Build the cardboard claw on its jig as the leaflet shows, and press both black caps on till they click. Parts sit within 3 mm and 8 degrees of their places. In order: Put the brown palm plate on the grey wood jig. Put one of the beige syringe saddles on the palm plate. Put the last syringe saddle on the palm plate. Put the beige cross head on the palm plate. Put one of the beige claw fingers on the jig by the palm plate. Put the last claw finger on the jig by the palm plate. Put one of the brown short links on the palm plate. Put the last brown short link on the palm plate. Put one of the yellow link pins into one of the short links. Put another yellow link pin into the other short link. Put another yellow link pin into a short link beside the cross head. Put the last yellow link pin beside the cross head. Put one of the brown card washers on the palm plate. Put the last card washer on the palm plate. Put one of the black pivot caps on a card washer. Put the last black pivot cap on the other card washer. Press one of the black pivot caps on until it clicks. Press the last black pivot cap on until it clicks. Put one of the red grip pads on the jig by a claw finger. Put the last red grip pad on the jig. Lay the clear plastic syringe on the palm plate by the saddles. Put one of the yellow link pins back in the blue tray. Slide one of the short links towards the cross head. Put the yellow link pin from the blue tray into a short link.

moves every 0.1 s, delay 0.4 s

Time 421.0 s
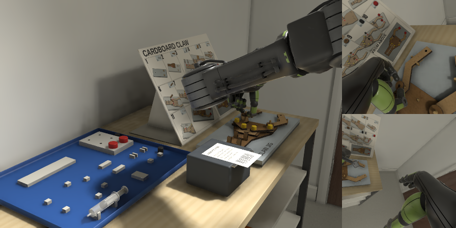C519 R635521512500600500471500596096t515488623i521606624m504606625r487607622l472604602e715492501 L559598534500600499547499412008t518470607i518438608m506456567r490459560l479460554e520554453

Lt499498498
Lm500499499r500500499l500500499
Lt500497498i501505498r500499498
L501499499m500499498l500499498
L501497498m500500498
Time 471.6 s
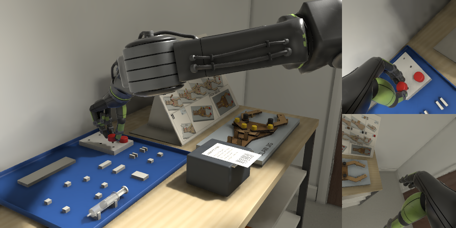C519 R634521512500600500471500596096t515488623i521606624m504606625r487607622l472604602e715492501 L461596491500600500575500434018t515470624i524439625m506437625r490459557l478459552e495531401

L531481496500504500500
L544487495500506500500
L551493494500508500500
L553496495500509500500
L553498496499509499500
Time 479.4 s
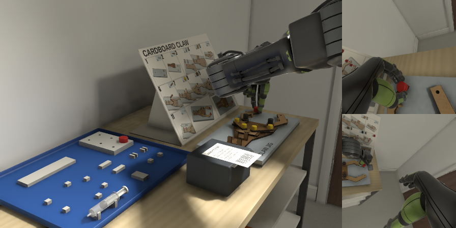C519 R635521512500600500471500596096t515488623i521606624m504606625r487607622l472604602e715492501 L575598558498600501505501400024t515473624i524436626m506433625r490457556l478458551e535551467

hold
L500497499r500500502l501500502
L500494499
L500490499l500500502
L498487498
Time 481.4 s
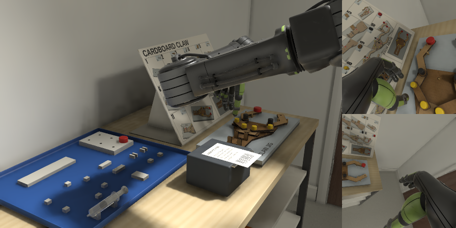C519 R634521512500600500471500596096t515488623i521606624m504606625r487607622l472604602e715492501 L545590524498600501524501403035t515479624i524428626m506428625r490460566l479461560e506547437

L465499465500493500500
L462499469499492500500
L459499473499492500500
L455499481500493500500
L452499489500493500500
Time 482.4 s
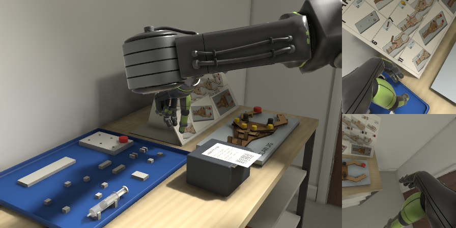C519 R634521512500600500471500596096t515488623i521606624m504606625r487607622l472604602e715492501 L501590491499600500550501414035t515479624i524428626m506428625r490460566l479461560e495528397

L463502513500496501500
L475509508
L486513504
L495510501
hold
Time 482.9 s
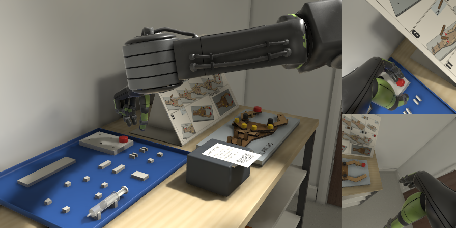C519 R634521512500600500471500596096t515488623i521606624m504606625r487607622l472604602e715492501 L475591498500600500562500421035t515479624i524428626m506428625r490460566l479461560e494530402

hold
hold
hold
hold
hold
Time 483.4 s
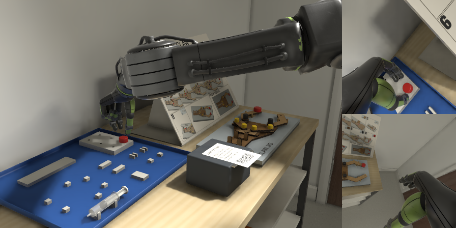C519 R634521512500600500471500596096t515488623i521606624m504606625r487607622l472604602e715492501 L467595500500600500563500422035t515479624i524428626m506428625r490460566l479461560e495534407

L502498500
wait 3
L501506500
L501513500
L502512499
L502508499
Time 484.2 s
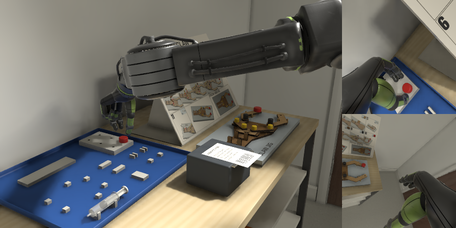C519 R634521512500600500471500596096t515488623i521606624m504606625r487607622l472604602e715492501 L467595500500600500563500422035t515479624i524428626m506428625r490460566l479461560e495534407

L501505499
L501503499
hold
hold
hold
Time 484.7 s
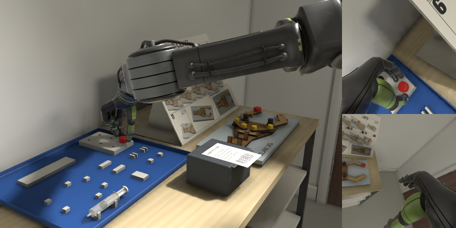C519 R634521512500600500471500596096t515488623i521606624m504606625r487607622l472604602e715492501 L467601501500600500563500422035t515479624i524428626m506428625r490460566l479461560e495536407

Lt500495500i500506500m501505500
hold
Lt500495500i500507500m500505500
Lt500496500i500507500m500505500
Lt500496500i500506500m500505500
Lt500496500m500505500
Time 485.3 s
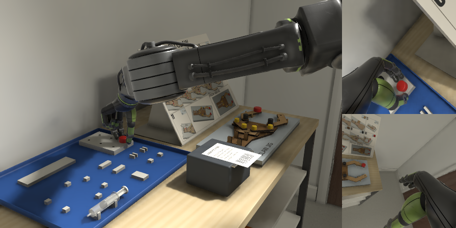C519 R634521512500600500471500596096t515488623i521606624m504606625r487607622l472604602e715492501 L467602500500600500563500422030t515476624i524431626m506431625r490460566l479461560e496536408

Lt499500500m500501500
Lt500496499i499505499m500502499l500500499
Lt500491498i499507498m500504498r500500497l500500497
Lt501490497m499505497l501500497
L501498499t501489497i499508497m499507497r500500497
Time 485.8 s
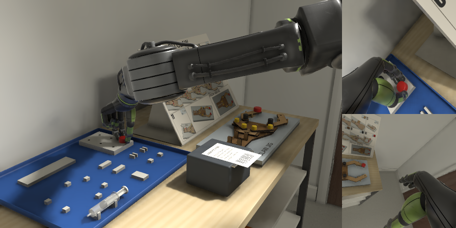C519 R634521512500600500471500596096t515488623i521606624m504606625r487607622l472604602e715492501 L467602501500600500563500422019t515472625i524438626m507436626r490460566l479461560e496536408

L501496499m500506498r500500497l501499498
L501493499l501499498
L501490499i498507498r500500497l500500498
L501488499r500500497l500500498
L501487500
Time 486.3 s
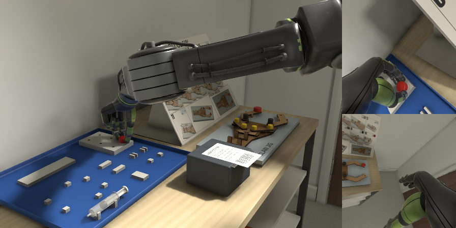C519 R634521512500600500471500596096t515488623i521606624m504606625r487607622l472604602e715492501 L467602501500600500563500422017t515470624i525439626m506437625r490460562l479461556e496536408

L502490500r500499498l500499498
L502495500
hold
Lt502489497r499499498l500499499
hold
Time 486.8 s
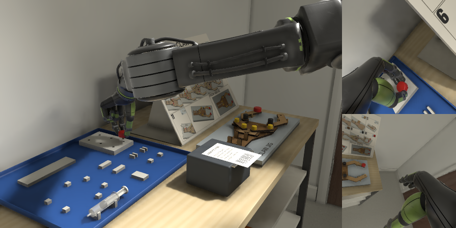C519 R634521511500600500471500596096t515488623i521606624m504606625r487607622l472604602e715492501 L467597500500600500563500422017t515471624i524439626m507437625r491460559l479460553e495535407

L502492499
L503481499
L512476495500501500500
L529480490500504500500
L543487486500506500500
L550493483500508500500
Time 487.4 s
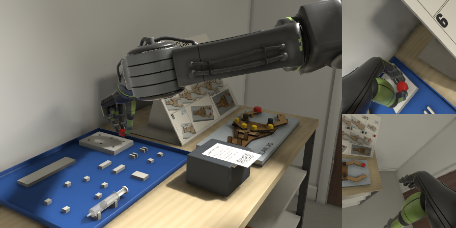C519 R634521512500600500471500596096t515488623i521606624m504606625r487607622l472604602e715492501 L467596500500600500563500422017t515471624i524439626m507438625r490458556l478459551e495534406

L552497484500509500500
L553498487499509499500
L554499492499509499500
L554499499500510499500
L553499507500510499500
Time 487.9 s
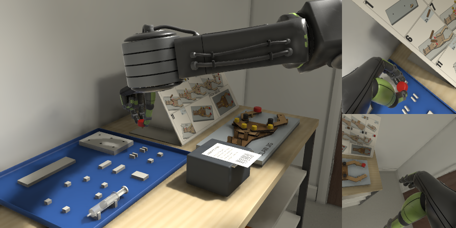C519 R634521511500600500471500596096t515488623i521606624m504606625r487607622l472604602e715492501 L484587495499600500556501417017t516471624i524439626m507438625r490458556l478459551e494528398

L552499515500509500500e500517526
L549499521500509500500
L547498526499509500500
L545499529499509500500
L543499531500509500500
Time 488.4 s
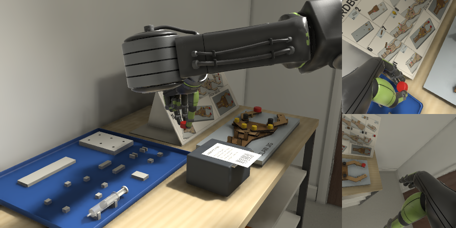C519 R634521512500600500471500596096t515488623i521606624m504606625r487607622l472604602e715492501 L513587492500600500540500408017t516471624i524439626m507438625r490458556l478459551e495530399

L543499531501509500500
L543499531500509500500e518514545
L542498532500509500500e520510545
L542498532501509500500e523509543
L542499531501509500500e526508541
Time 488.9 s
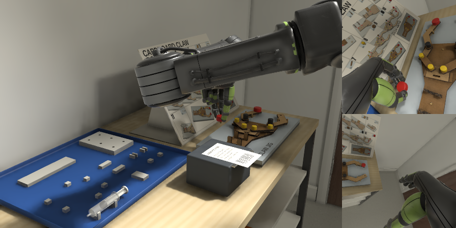C519 R634521512500600500471500596096t515488623i521606624m504606625r487607622l472604602e715492501 L538587507499600499524499403017t516471624i524439626m507438625r490458556l478459551e499542421

L542499532500509500500e528506539
L542499532500509500500e530503538
L542500531501509500500e531501535
L540500530501508500500
L537501528501507500500
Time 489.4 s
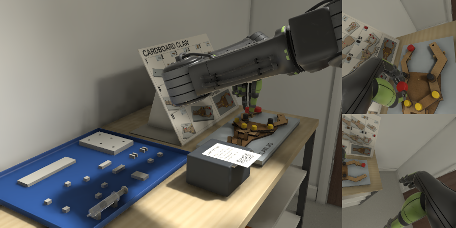C519 R634521512500600500471500596096t515488623i521606624m504606625r487607622l472604602e715492501 L562587525499600499506499400017t516471624i524439626m507438625r490458556l478459551e511548445

L531505523501505500500
L523509517
L514511510
L505512503
L500509499
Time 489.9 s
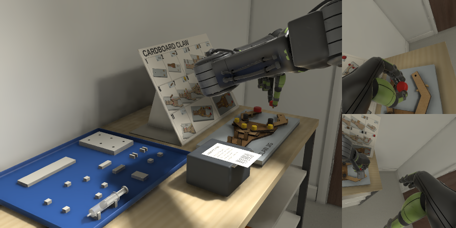C519 R635521512500600500471500596096t515488623i521606624m504606625r487607622l472604602e715492501 L585588542498600498490498400017t516471624i524439626m507438625r490458556l478459551e529549464

hold
hold
hold
hold
hold
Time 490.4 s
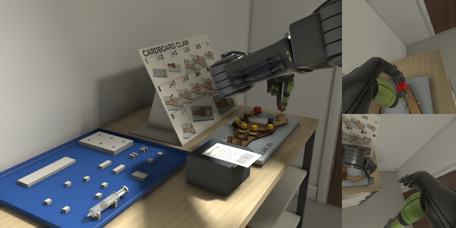C519 R635521512500600500471500596096t515488623i521606624m504606625r487607622l472604602e715492501 L592594548498600499488499401017t516471624i524439626m507438625r490458556l478459551e537551468

L499499499
L498499498
hold
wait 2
L500501499501501500500
L500504499
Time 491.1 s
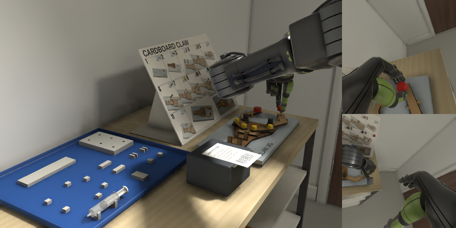C519 R635521512500600500471500596096t515488623i521606624m504606625r487607622l472604602e715492501 L591594548498600499489499401017t516471624i524439626m507438625r490458556l478459551e537552467

L499503499501501500500
L499501499
hold
L500500499
L500500499
hold
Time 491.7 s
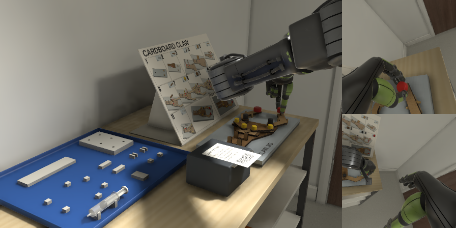C519 R635521512500600500471500596096t515488623i521606624m504606625r487607622l472604602e715492501 L591596548498600501487500401017t516471624i524439626m507438625r490458556l478459551e536552467

L500500499
hold
L500500498
hold
hold
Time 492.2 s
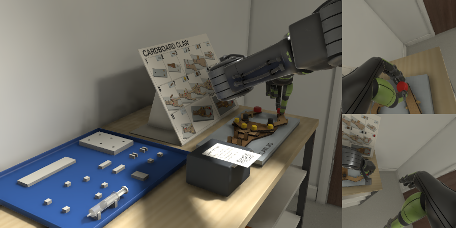C519 R635521512500600500471500596096t515488623i521606624m504606625r487607622l472604602e715492501 L591596548498600501487501401017t516471624i524439626m507438625r490458556l478459551e536553467

hold
L499500499
L499501499500499500500
L499501499
L500501499
hold
L500500499
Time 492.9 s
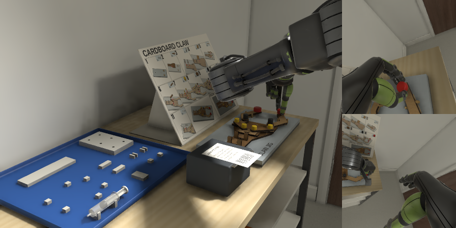C519 R635521512500600500471500596096t515488623i521606624m504606625r487607622l472604602e715492501 L591597548498600501487501401017t516471624i524439626m507438625r490458556l478459551e536553466

hold
L500500499
hold
hold
hold
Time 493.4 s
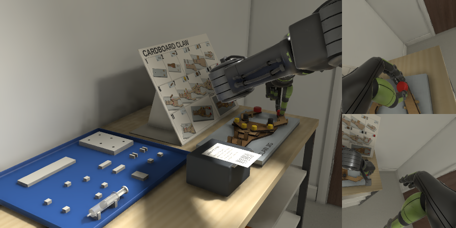C519 R635521512500600500471500596096t515488623i521606624m504606625r487607622l472604602e715492501 L591598548498600501488500401017t516471624i524439626m507438625r490458556l478459551e537554466

Lt501494498i499503499m500502499r500499500
Lt501500500i500501500m500501500r500500499
Lt500502500i500498500m500498500r500501500
Lt500504500i500496500m500496500r500501500
Lt499508500i500488500m500490500r500501502l500501502
Li500490500m500492500r500501504l501503503
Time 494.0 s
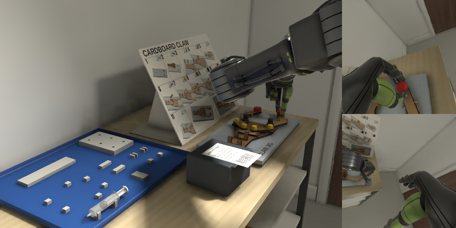C519 R635521512500600500471500596096t515488623i521606624m504606625r487607622l472604602e715492501 L591598548498600501488500401018t516471624i524439626m507437625r490458556l478459551e537554466

Lt500503500i500494499r500501507l500502505
hold
L499498499t500499500l501500503
L499496499t500499500r500500502l501500502
L499492499r500500502
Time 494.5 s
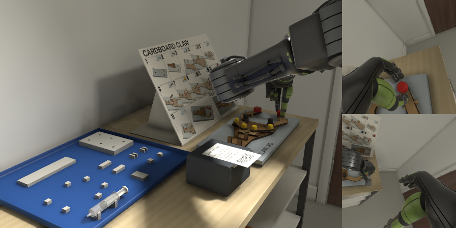C519 R635521512500600500471500596096t515488623i521606624m504606625r487607622l472604602e715492501 L591598548498600501488500401036t515480624i524428626m507428625r490460559l479461554e537554466

L500488498r500500502l500500502
L497486496
L492485493
L483487486e481493491
L472492477e471495481
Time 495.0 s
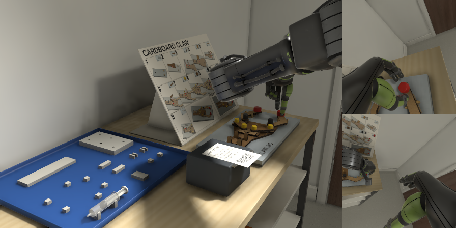C519 R635521512500600500471500596096t515488623i521606624m504606625r487607622l472604602e715492501 L591596548498600501488500401036t515478624i524428625m507428625r490460565l479461558e537553466

L464496470e465498472
L459498467e464498466
L458498466e465497462
L458499466e467494460
L458499466e469491458
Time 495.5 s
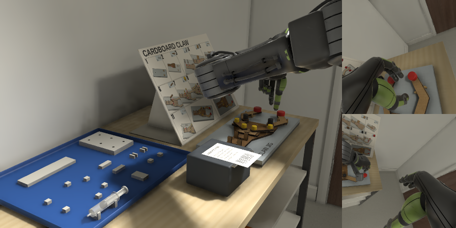C519 R635521512500600500471500596096t515488623i521606624m504606625r487607622l472604602e715492501 L582590540498600501488501401036t515478624i524428625m507428625r490460566l479461559e528550462

L459499466e472488457
L459499466
L458499466
L458499466
L459499465500499500500
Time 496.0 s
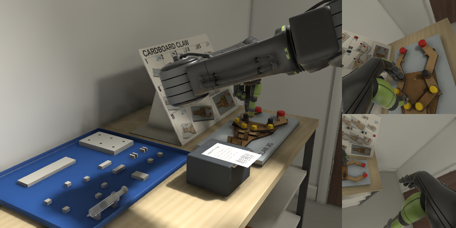C519 R634521512500600500471500596096t515488623i521606624m504606625r487607622l472604602e715492501 L558590522498600501488501401036t515478624i524428625m507428625r490460566l479461559e508548441

L460499465500495500500
L462499464499490500500
L463499463499486499500
L464499462500484500500
L465499460500483500500
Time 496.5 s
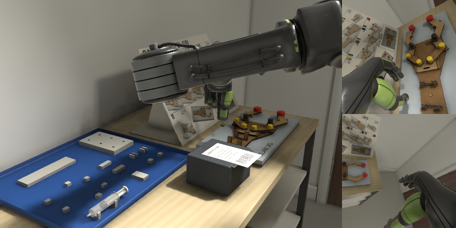C519 R634521512500600500471500596096t515488623i521606624m504606625r487607622l472604602e715492501 L535590503498600501490501401036t515478624i524428625m507428625r490460566l479461559e497538414

L466499459499483500500
L468499458499483500500
L469499458500483500500
L469498457500482500500e514470470
L470499456499482499500
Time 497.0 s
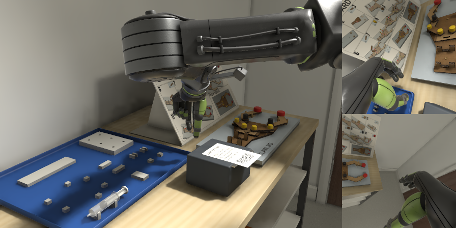C519 R634521512500600500471500596096t515488623i521606624m504606625r487607622l472604602e715492501 L513590482499600501518501402036t515478624i524428625m507428625r490460566l479461559e495522390

L470499457499483499500
L470499457499483500500
L470498457500483501500
L470498457500483500500
L470499457499483500500
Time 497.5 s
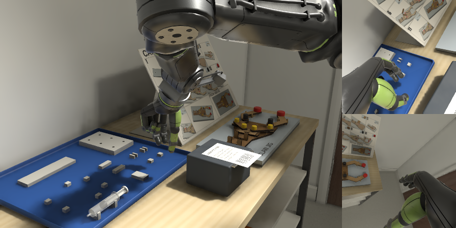C519 R634521511500600500471500596096t515488623i521606624m504606625r487607622l472604602e715492501 L495590458500600501550501413036t515478624i524428625m507428625r490460566l479461559e502505373

L469500457499482500500
L471502458500484500500
L473503461500488500500
L480508470499493500500
L489516483
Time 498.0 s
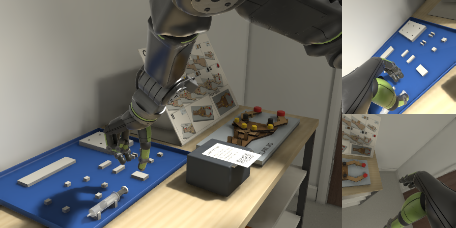C519 R634521511500600500471500596096t515488623i521606624m504606625r487607622l472604602e715492501 L478590434500600500576501435036t515478624i524428625m507428625r490460566l479461559e511494362

L496516493
L499507498
hold
hold
hold
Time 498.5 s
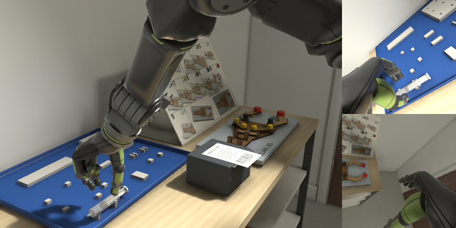C519 R634521511500600500471500596096t515488623i521606624m504606625r487607622l472604602e715492501 L466596419500600500585500447036t515478624i524428625m507428625r490460566l479461559e514494358

hold
hold
L501499501
L502499501
hold
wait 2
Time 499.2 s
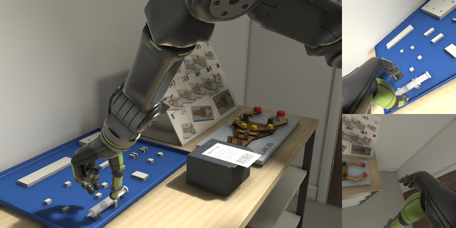C519 R634521511500600500471500596096t515488623i521606624m504606625r487607622l472604602e715492501 L466597418500600500585500447036t515478624i524428625m507428625r490460566l479461559e513496358

L501499500502499503500t500496500i500504500m500504500
L501501499503499505500
L502507499503499505500
L502512500503499505500t500496499i499501500m500502499
L501512501t500501500i499499500m499500500
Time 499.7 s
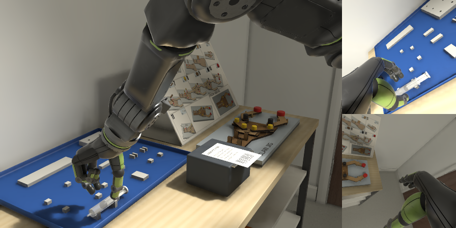C519 R634521511500600500471500596096t515488623i521606624m504606625r487607622l472604602e715492501 L466597418499600500585501447035t515478624i524428625m507428625r490460566l479461559e513496358

L500509501t500497499i499501500m500502499
L500506501t500493498i500503499m500504499r500500497l500499498
L500503501t500491498i500504499l501500497
Lr500500497l501499497
L501499500t500506502i500498501m500497501r500500502l500500502
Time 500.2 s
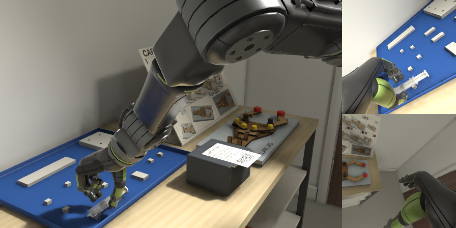C519 R634521511500600500471500596096t515488623i521606624m504606625r487607622l472604602e715492501 L466602419492600505585510449027t515474624i523431625m506432625r490460566l479461559e515506352

Lt500509502r500500502l500500502
Lr500500502
Lt500497501i500504501m500504501r500500501l500500501
L501500500i500504500
Lt500494500i500505500m500505500
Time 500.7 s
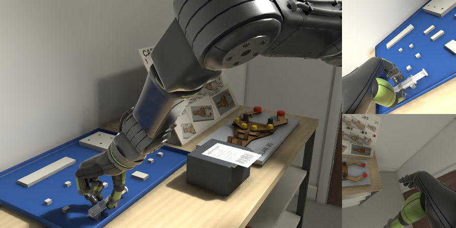C519 R634521511500600500471500596096t515488623i521606624m504606625r487607622l472604602e715492501 L466604419492600505585510449021t515470623i523433625m506434624r490460564l479461558e515507352

Lt500494500i500506500m500506500
Lt500494500m500506500
L501497500t499500500i500506500m500501500
L501495500t500495498i500502499m500502498
L501493500t500491497i499504498m499505497r500499498l500500498
